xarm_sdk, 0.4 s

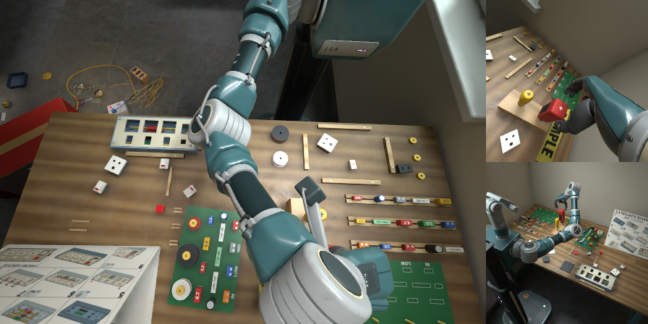R 603 -56 249, 0 1 -100, -8 100 1, 62, tips 15 8 124, 24 85 125, 6 85 125, -10 40 66, -22 39 60. Base. Camera 579 -225 667, -33 -1 -95, -5 100 1
arm.set_servo_cartesian([603.3, -56.4, 249.5, 179.6, 0.3, -175.5])
arm.set_gripper_position(547)
arm.move_thumb(14.9, 8.4, 124.3)
arm.move_index(23.5, 85.0, 125.2)
arm.move_middle(6.1, 85.4, 125.0)
arm.move_ring(-9.9, 40.3, 66.2)
arm.move_little(-21.6, 39.2, 59.5)
base.move(0.0, 0.0, 0.0)

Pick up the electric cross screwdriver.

arm.set_servo_cartesian([604.7, -57.1, 211.1, 179.5, 0.2, -177.5])
arm.set_gripper_position(550)
arm.move_thumb(14.9, 7.9, 124.3)
arm.move_index(23.6, 84.9, 125.2)
arm.move_middle(6.1, 85.9, 125.0)
arm.move_ring(-10.3, 40.3, 66.7)
arm.move_little(-21.1, 38.5, 59.2)
base.move(-0.1, -0.1, 0.0)
